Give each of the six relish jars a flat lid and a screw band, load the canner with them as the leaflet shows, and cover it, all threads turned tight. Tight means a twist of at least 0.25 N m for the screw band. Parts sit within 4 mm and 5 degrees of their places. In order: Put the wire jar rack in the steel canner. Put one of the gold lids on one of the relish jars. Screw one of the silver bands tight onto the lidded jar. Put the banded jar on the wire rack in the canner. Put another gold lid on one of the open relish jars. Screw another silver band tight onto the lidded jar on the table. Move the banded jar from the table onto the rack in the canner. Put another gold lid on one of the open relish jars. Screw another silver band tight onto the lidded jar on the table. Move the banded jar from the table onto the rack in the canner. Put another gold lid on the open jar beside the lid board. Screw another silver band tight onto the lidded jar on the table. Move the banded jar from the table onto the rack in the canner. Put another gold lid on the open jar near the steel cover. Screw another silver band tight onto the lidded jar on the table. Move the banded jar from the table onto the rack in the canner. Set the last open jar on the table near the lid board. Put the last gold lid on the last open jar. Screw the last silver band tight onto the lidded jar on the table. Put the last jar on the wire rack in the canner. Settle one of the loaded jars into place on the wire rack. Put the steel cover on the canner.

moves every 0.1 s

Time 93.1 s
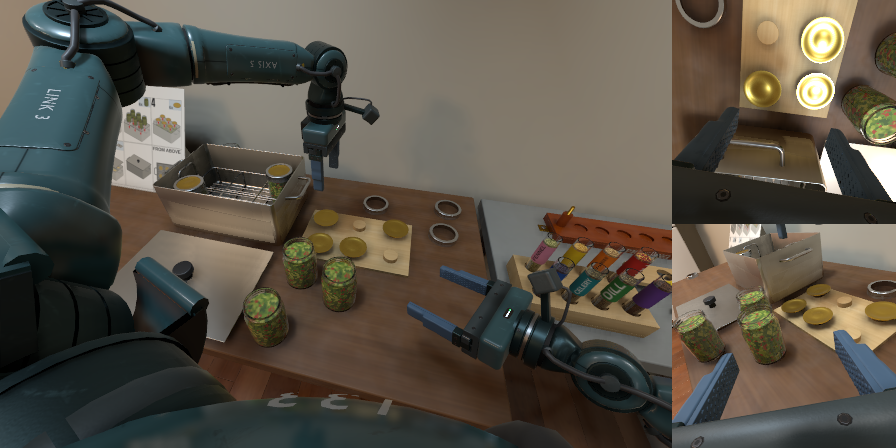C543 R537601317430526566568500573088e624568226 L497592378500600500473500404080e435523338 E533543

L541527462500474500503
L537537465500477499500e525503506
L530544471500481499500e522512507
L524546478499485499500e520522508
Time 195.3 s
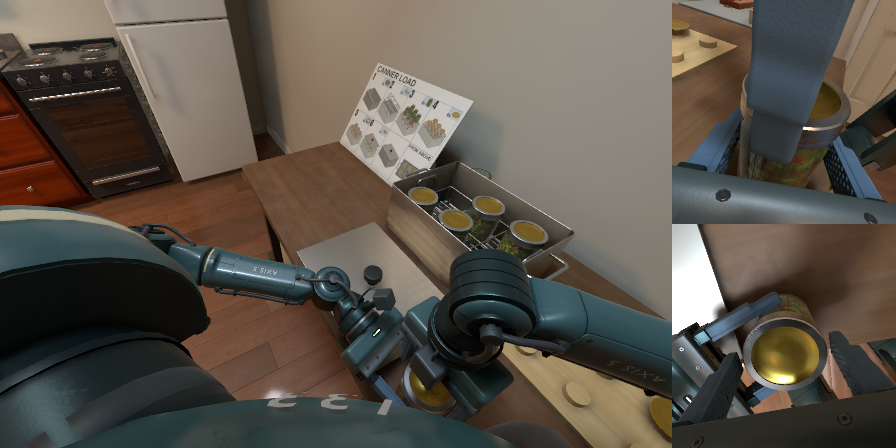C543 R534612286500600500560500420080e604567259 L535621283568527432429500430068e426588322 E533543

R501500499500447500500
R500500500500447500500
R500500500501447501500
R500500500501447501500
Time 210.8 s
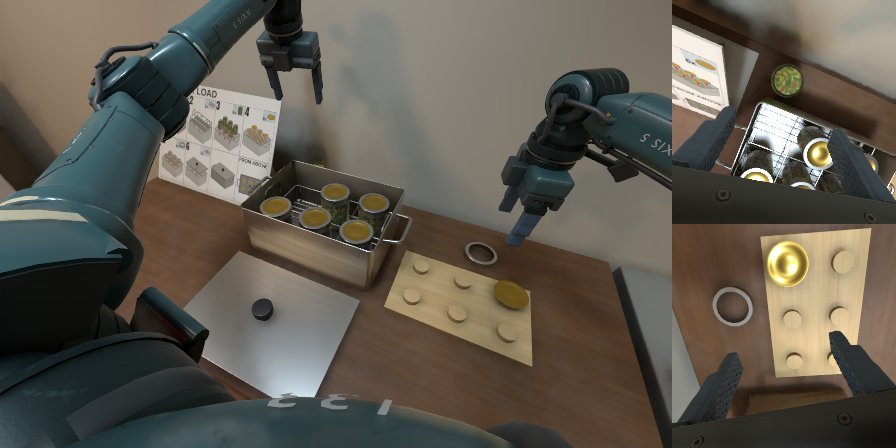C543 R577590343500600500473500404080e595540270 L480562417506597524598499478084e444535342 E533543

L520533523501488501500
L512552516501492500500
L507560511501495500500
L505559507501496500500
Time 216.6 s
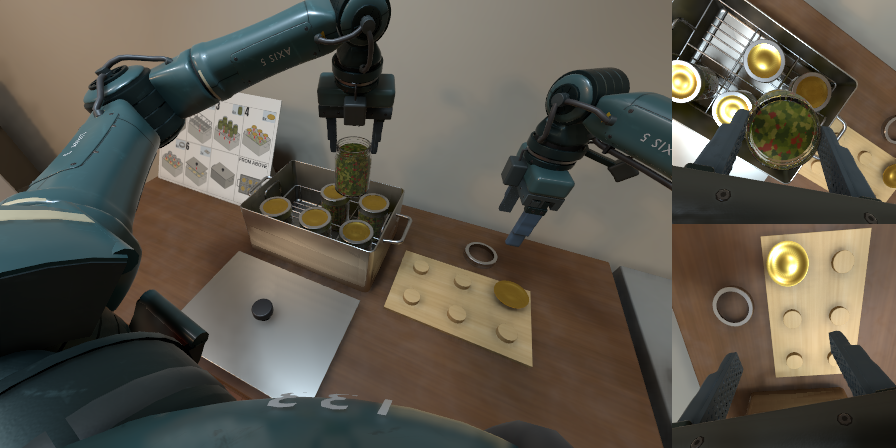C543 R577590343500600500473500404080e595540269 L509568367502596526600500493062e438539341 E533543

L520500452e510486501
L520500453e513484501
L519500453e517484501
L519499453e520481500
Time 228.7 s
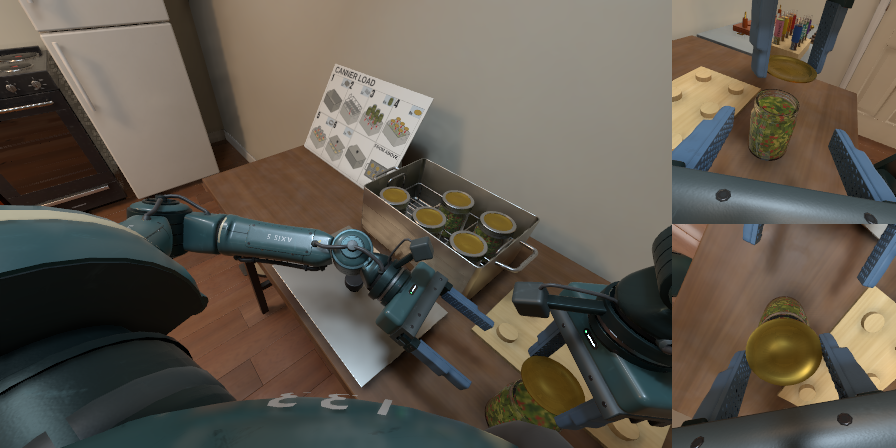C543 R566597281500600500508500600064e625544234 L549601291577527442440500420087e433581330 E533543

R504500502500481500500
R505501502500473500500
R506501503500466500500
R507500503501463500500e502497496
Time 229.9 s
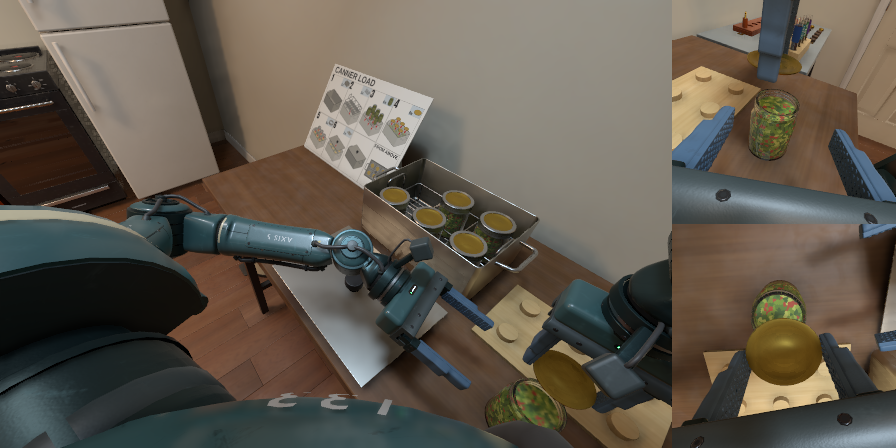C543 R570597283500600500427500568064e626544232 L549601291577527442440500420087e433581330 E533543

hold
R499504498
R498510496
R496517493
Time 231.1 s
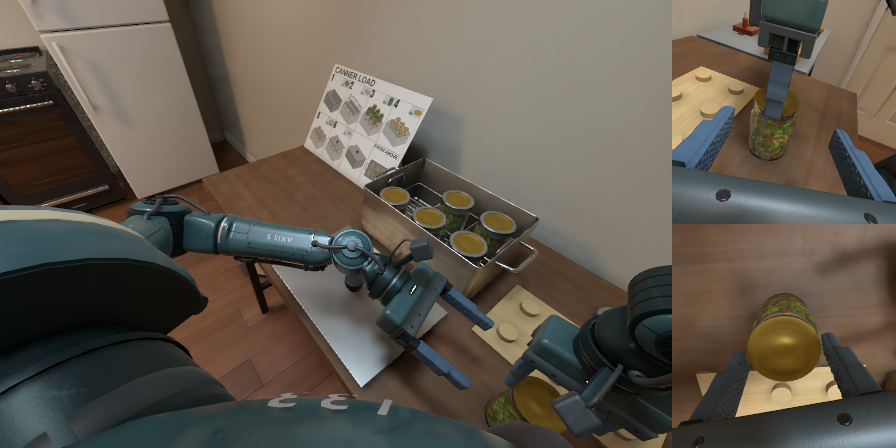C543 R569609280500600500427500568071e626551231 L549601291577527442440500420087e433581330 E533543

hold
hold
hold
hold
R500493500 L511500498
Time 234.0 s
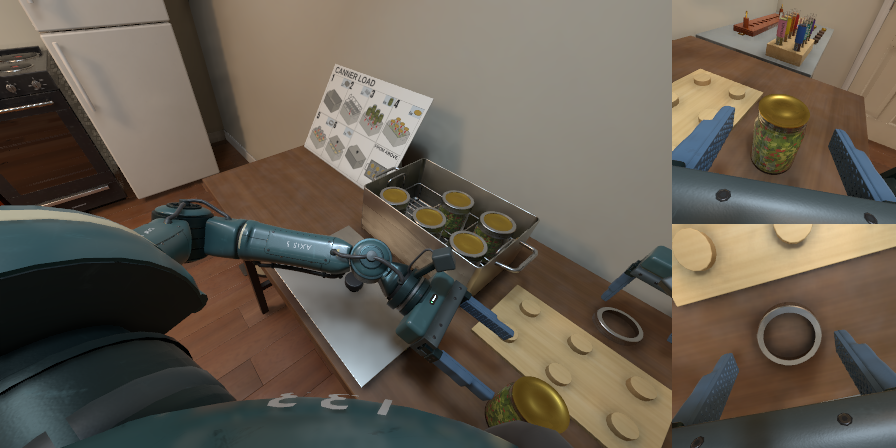C543 R637623317500600500441500581089e618555245 L557605288577526442440500420087e440583331 E533543

R501525505 L518527484
R501524504 L521530481
R500519502 L522528481500499501500
R500512500 L520524482
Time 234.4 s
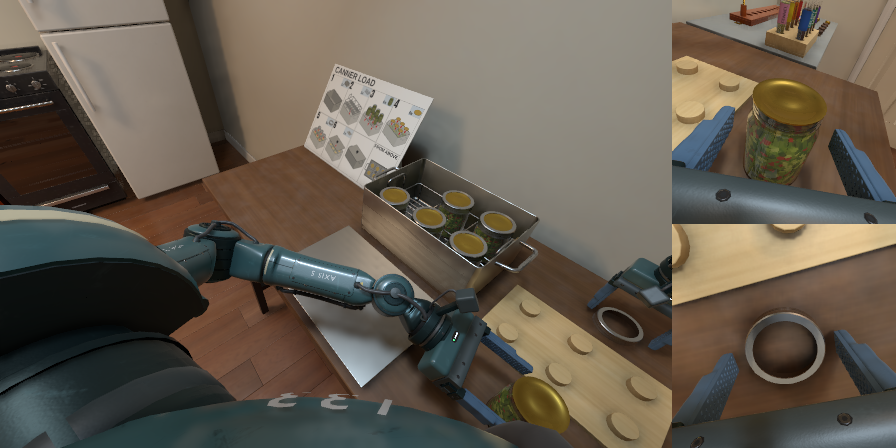C543 R637632318500600500441500581089e615560248 L566617281577527442440499420087e450591327 E533543

R500508500 L518519486
L513513490500500500500
R500501500 L508508494
hold
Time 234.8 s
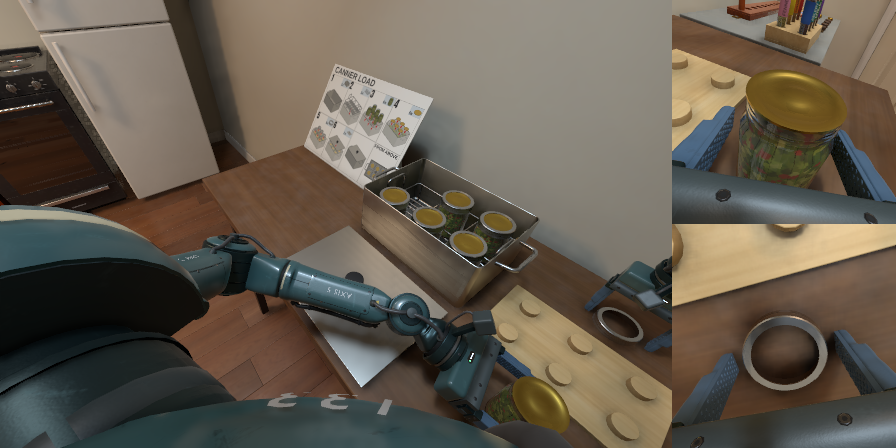C543 R637633319500600500441500581089e614561249 L571622277577527442440499420087e456595324 E533543

L501501499
R500500500500500500468 L500500500500500500463
hold
hold
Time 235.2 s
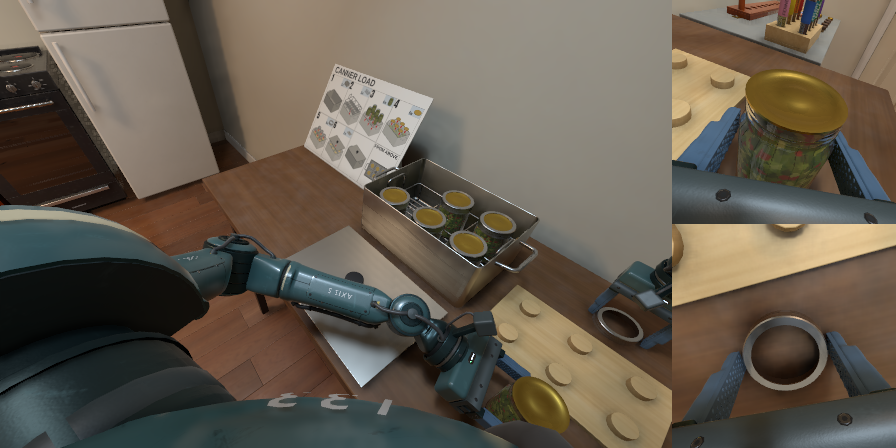C543 R637633318500600500441500581071e615561249 L571622277577527442440499420073e457596324 E533543

hold
hold
hold
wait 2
R499493500
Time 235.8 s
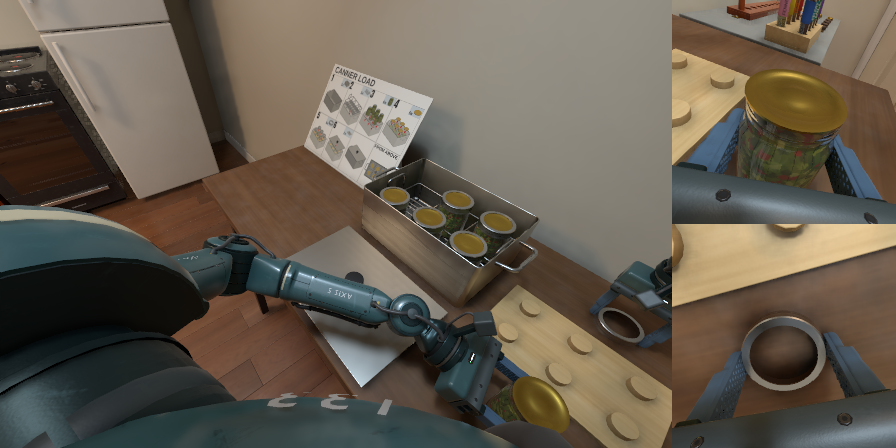C543 R637633318500600500441500581071e615561249 L571622277577527442440499420069e457596324 E533543

R498484499500499500500
R492470496500495500500
R484460492500490501500
R476453487500485501500
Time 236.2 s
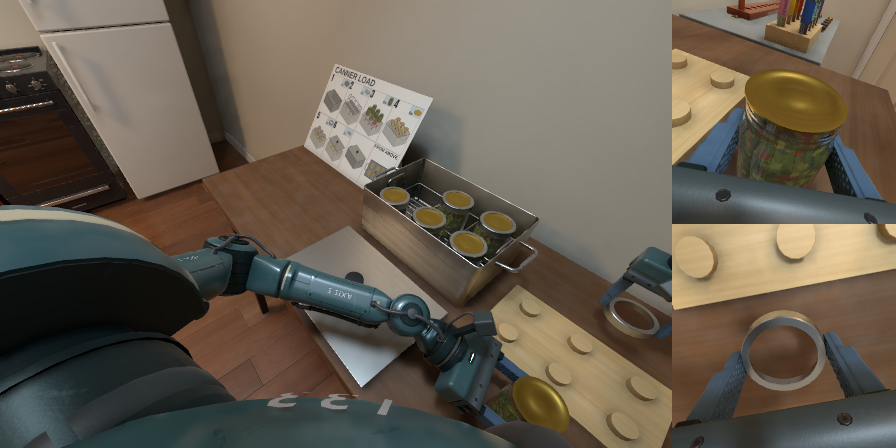C543 R632619316500600500433500574071e619555243 L571622277577527442440499420069e457596324 E533543

R468453483500480501500
R460459479500475500500
R453469476499471500500
R448482473499468500500e508488481
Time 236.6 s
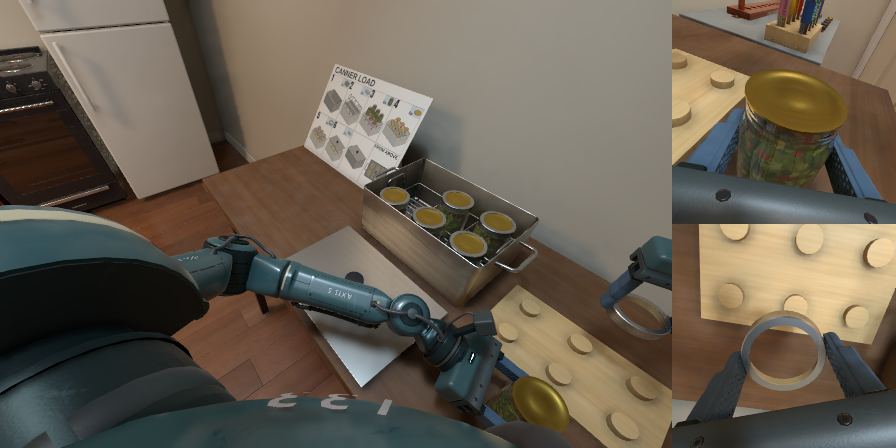C543 R615603307501600501410500544071e625547233 L571622277577527442440499420069e457596324 E533543

R445493472499465501500
R444498471499465501500
R444500471499465501500
R444501471500465501500
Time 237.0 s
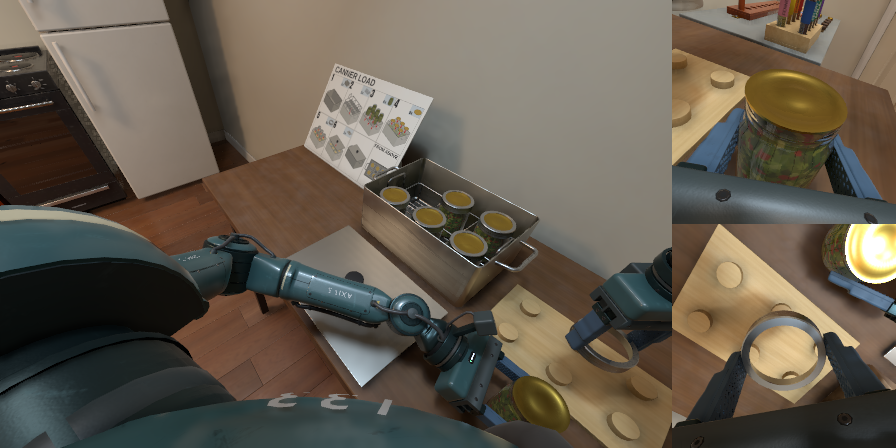C543 R592602295500600500400500494071e627545228 L571622277577527442440499420069e457595324 E533543

R444501471500465501500
R448501473499467500500
R454501476499471500500
R466501483499479501500
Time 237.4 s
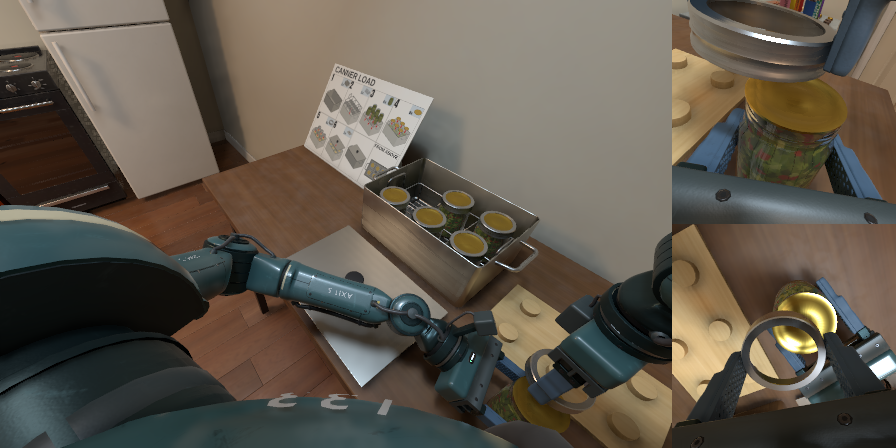C543 R571602284501600500413501451071e626546231 L571622277577527442440499420069e457595324 E533543

R479500489500487501500
R490500495500494501500
hold
hold
hold
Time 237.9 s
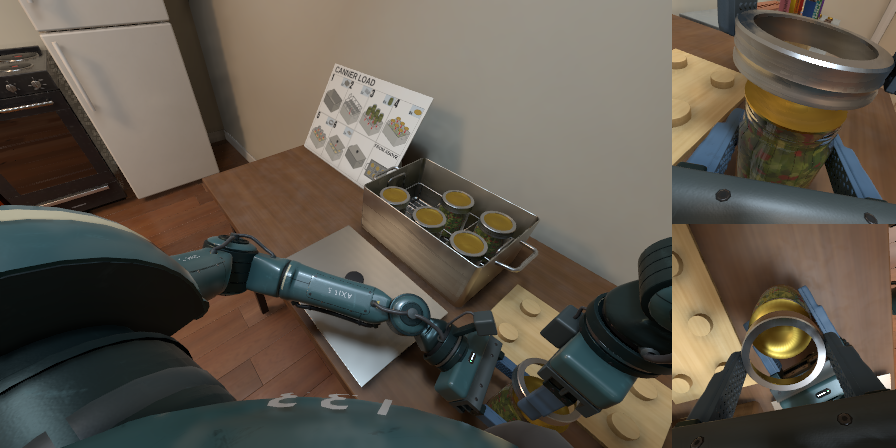C543 R567602282500600500417500444071e625547233 L571622277577527442440499420069e457595324 E533543

R503505498
R504509495
R503511496
R502510498
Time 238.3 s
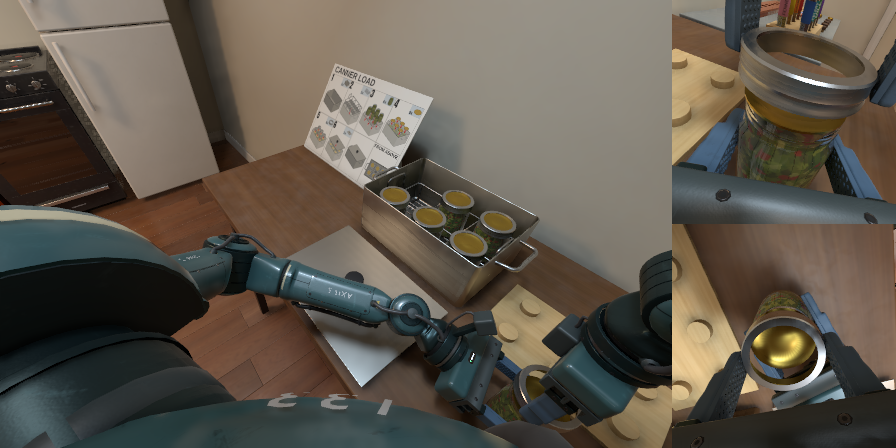C543 R568605280500600500417500444071e626548231 L571622277577527442440499420069e457595324 E533543

R501506500
R500502500
hold
hold
R500501500
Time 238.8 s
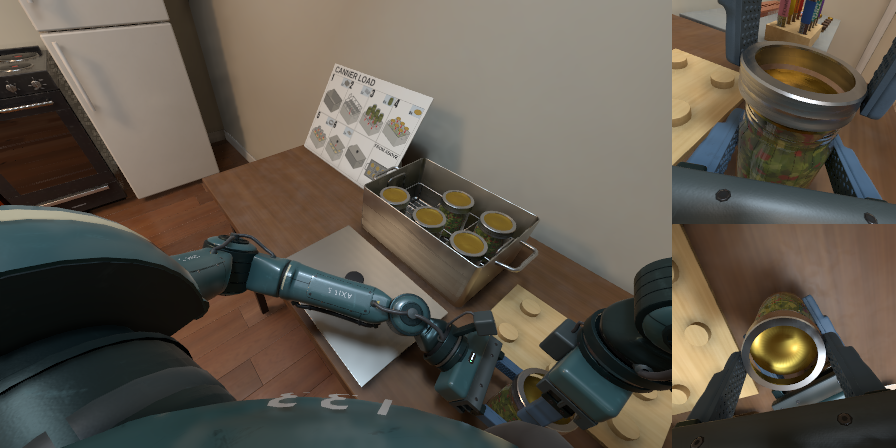C543 R569607280500600500417500444071e626549231 L571622277577527442440499420069e457595324 E533543

R500503500
R500505500
R500505500
R500504500
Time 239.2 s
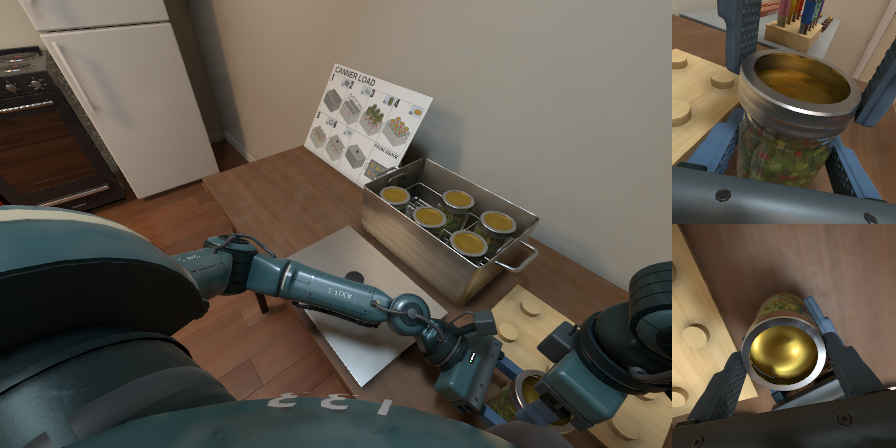C543 R569609280500600500417500444071e626550231 L571622277577527442440499420069e457595324 E533543

hold
R500500500
hold
R500500500
R500503500e500498500
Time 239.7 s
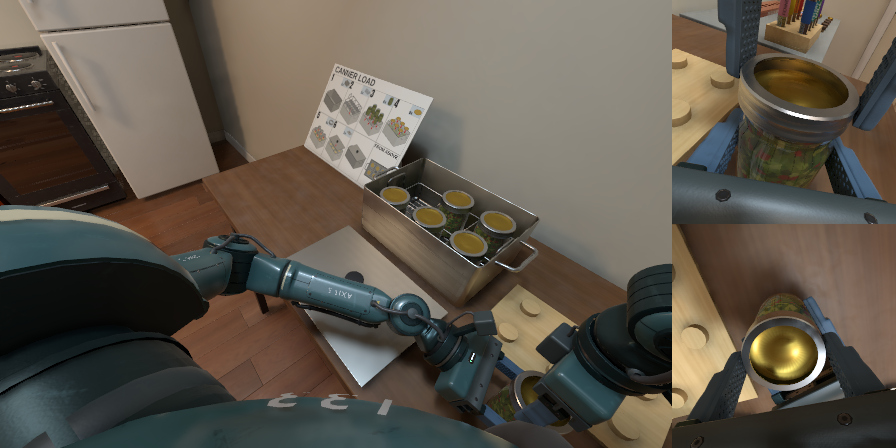C543 R569609280500600500417500444071e626550231 L571622277577527442440499420069e457595324 E533543

R500506500500501500500
R500504500500511500500
R501503500500523499500
R501503501499537499500
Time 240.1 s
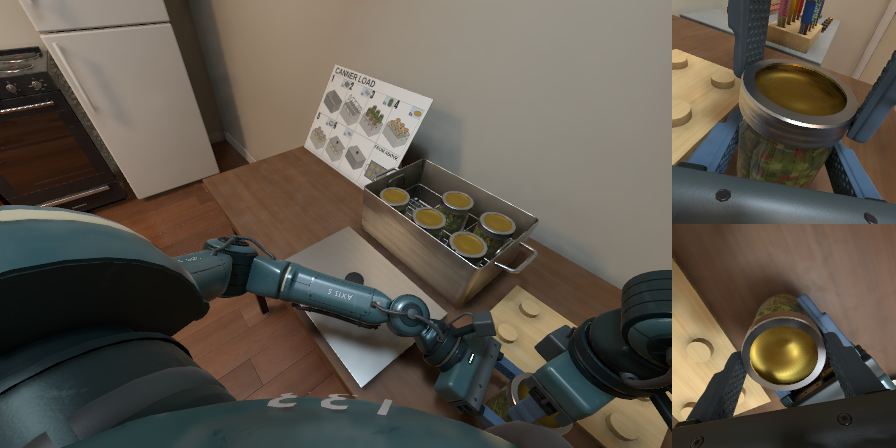C543 R568611280500600500407500465071e626551231 L571622277577527442440499420068e457596323 E533543

R502503501499549499500
R502503501499554500500
R502503500499555499500
R502503500499555499500
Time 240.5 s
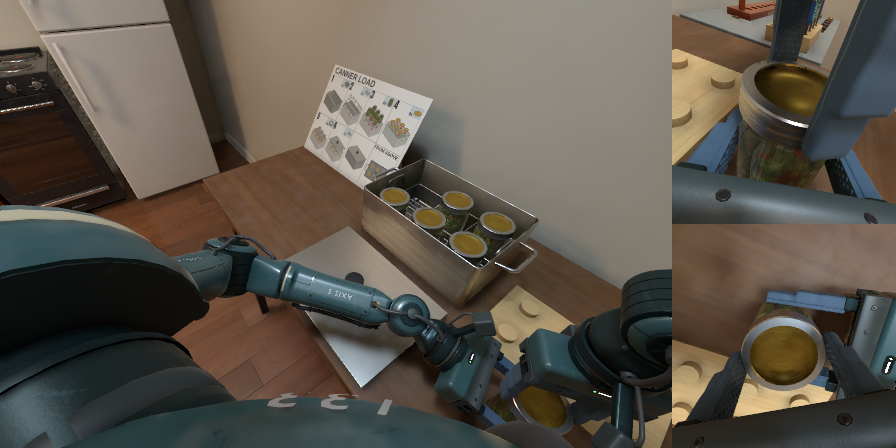C543 R569611280500600500409500541071e626553231 L571622277577526442440499420068e457596324 E533543

R503503500499556499500e500503499
R503503500499556499500
R503503500499555499500
R503503499499555499500
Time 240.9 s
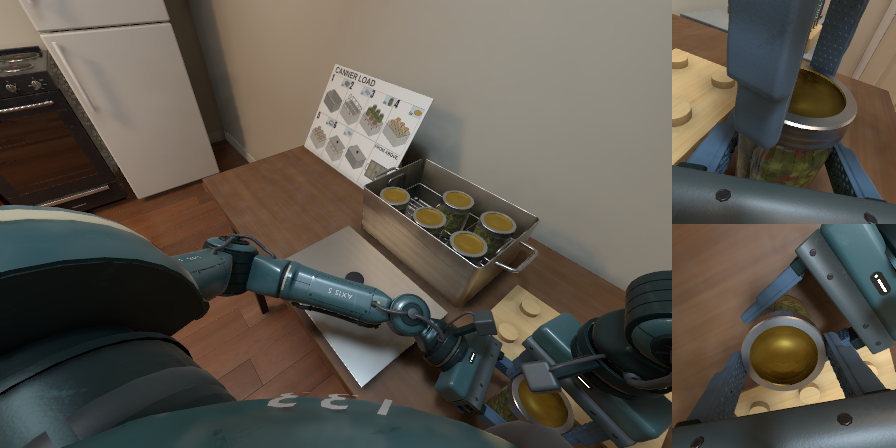C543 R569611280499600501466499594070e626554230 L571622277577527442440499420068e457596324 E533543

R503503499498555499500
R502503499498555499500
R502503498498556499500
R502503498498556499500
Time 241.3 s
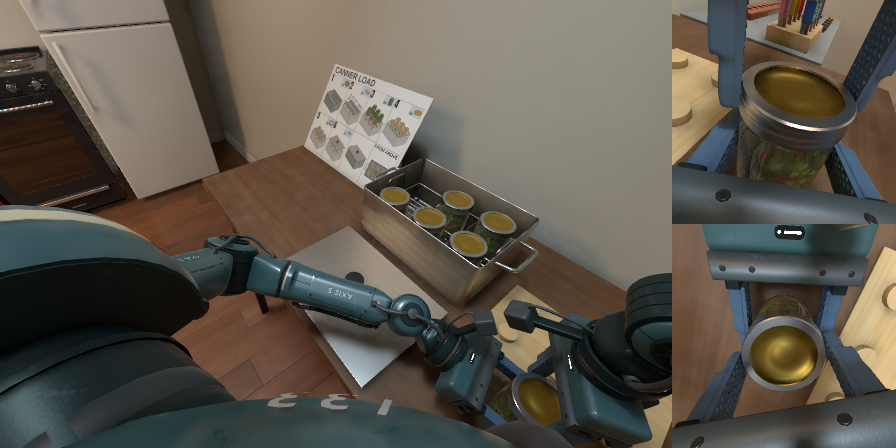C543 R569611280500600502545499589070e626557229 L571622277577527442440499420068e457595324 E533543

R502503498498555500500
R502503498498555500500e499503500
R501503498497555500500
R501503498497555500500
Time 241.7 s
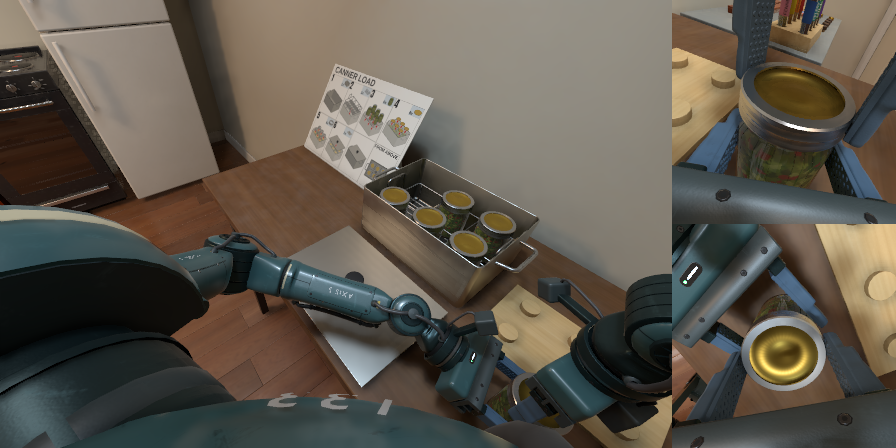C543 R569611280500600501596500529070e625559229 L571622277577527442440499420068e457595324 E533543

R501502498498555500500
R500502498498556500500
R500502499498556500500
R500502499498555500500
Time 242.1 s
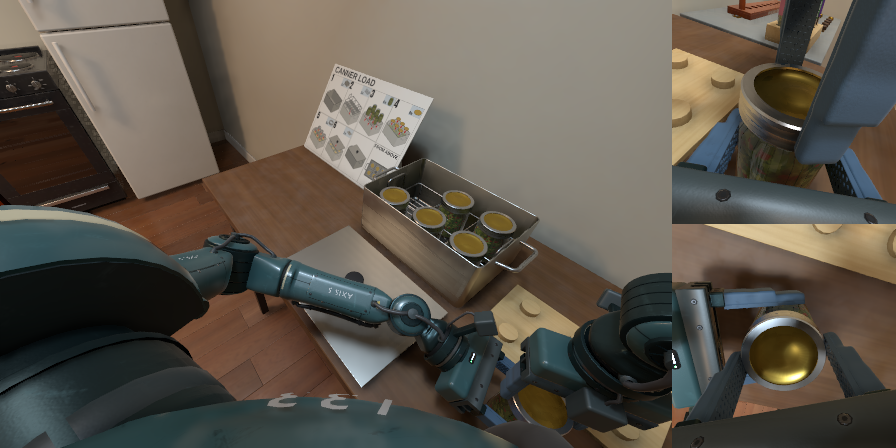C543 R568611280501600500587500451070e625562229 L571622277577527442440499420068e457595324 E533543

R500502499499555500500
R501502499499555500500
R501502500499555500500
R501502500499555500500
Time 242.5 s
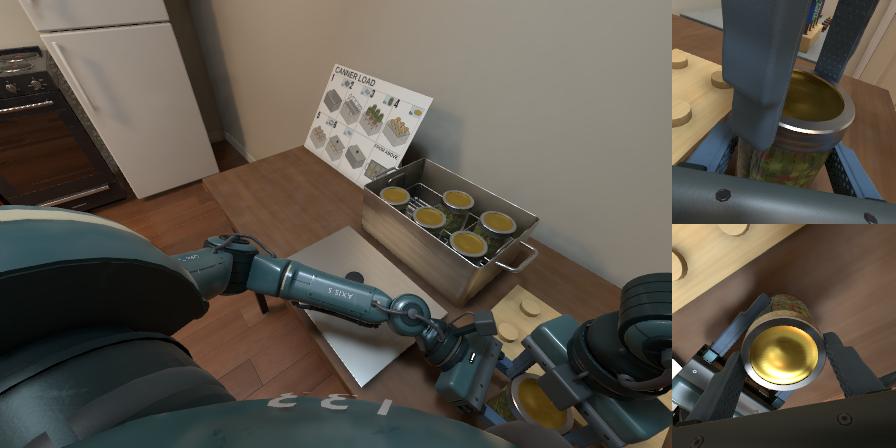C543 R568611280500600500525500403070e624565229 L571622277577527442440499420068e457595324 E533543

R501502500499553500500
R501502500499544500500
R501502500499532500500e500501499
R501502500499518500500
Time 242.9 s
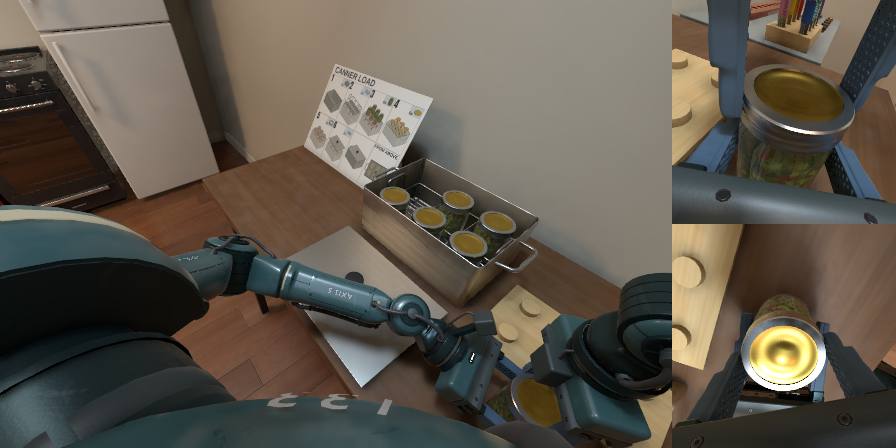C543 R568612280500600501469501405070e623568229 L571622277577527442440499420068e457596324 E533543

hold
hold
R501501500499500500510
R501500499499498500500
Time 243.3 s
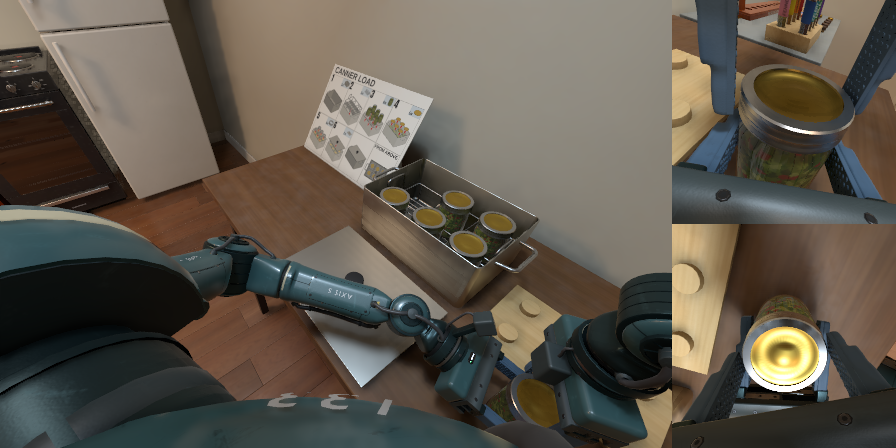C543 R568612280500600500467500406080e623567229 L571622277577527442440500420068e457596324 E533543

R500499499500490500500
R500499499500478500500
R500500500500464500500
R500500500501453501500
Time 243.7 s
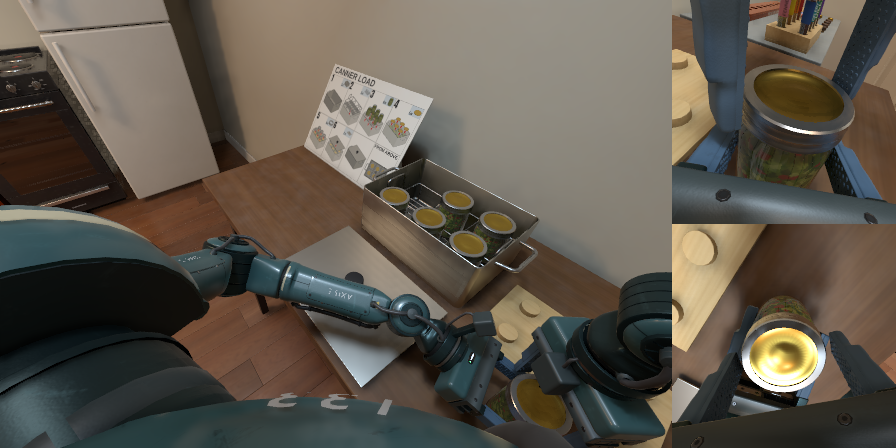C543 R569612280500600500506500400080e623566229 L571622277577526442440500420068e457596324 E533543

R500500499501448501500
R500500499501447500500
R500500499501447500500
R500500499500447500500
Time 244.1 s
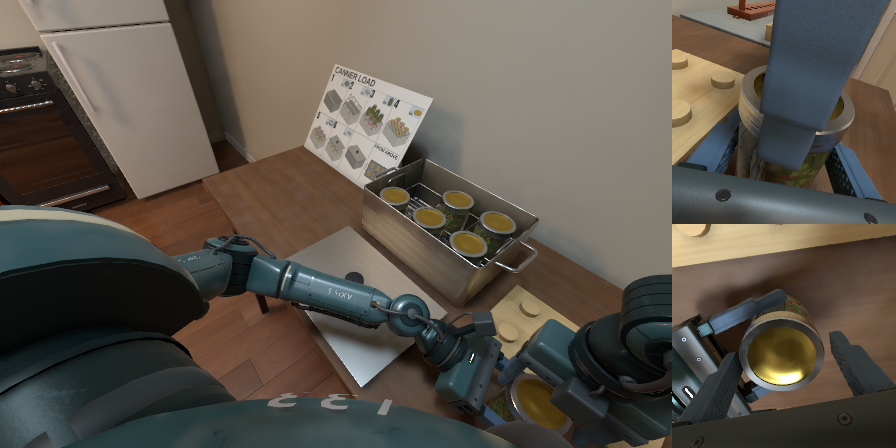C543 R569612279500600500575500434080e624564229 L571622277577527442440500420068e457596324 E533543

R501500499500447500500e502490501
R501500500501447501500
R501500500501447501500
R501500500501447500500
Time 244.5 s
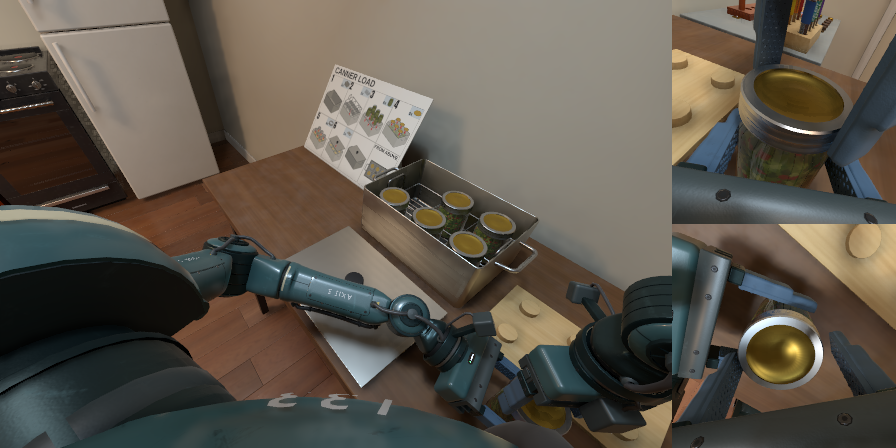C543 R569612279500600500600500507080e625561229 L571622277577527442440500420068e457596324 E533543

R501499501501447500500
R500500500500449500500
R500500500500458500500
R500500501500470501494
